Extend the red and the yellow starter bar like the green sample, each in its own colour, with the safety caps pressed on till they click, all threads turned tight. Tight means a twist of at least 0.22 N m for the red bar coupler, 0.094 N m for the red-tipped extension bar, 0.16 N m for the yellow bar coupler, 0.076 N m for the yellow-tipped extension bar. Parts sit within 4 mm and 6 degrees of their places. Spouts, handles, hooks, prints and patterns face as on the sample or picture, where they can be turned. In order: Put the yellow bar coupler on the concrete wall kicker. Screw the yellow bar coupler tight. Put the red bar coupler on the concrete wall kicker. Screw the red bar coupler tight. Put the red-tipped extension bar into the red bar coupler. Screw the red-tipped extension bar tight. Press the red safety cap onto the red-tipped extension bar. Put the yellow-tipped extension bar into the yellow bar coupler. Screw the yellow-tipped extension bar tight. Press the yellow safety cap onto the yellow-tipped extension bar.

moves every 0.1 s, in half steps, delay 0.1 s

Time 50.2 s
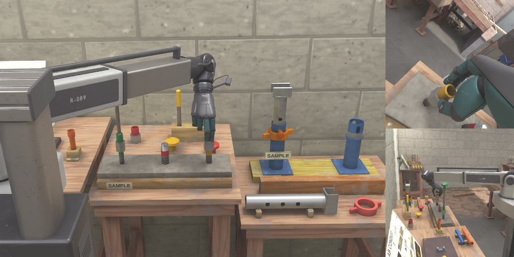C525 R506661583500600500506500400030t516525622i524570623m507570623r491530575l483531567e485609592

R498500499502408501500
R500500500500400500500
R499500502500398500500m500501500l500501502
R499500502501400498500
R498500499503400499500
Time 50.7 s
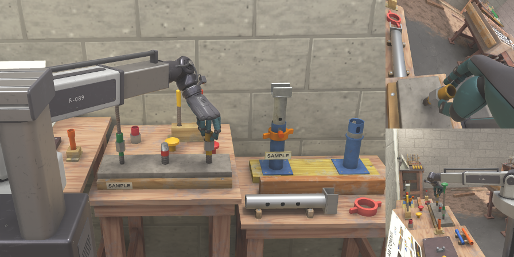C525 R506661583499600500577501436031t515525622i524570623m507570623r491531578l482532569e468609579

R498500499502398501500
R500500500502398501500
R500500500503398499500
R500500500503400499500
R500500500504400501500
